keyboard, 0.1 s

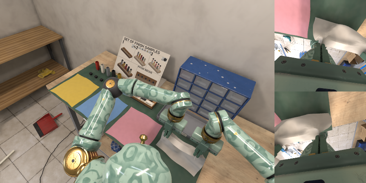R 293 679 291, -11 98 -14, 79 0 -61, 2. L 172 680 380, -10 99 -13, 79 0 -61, 2. Base. Camera 884, 3 72 69, 100 -5 0

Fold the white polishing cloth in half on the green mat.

R> d5 f7 w7 x2 L> d5 f8 w7 x2
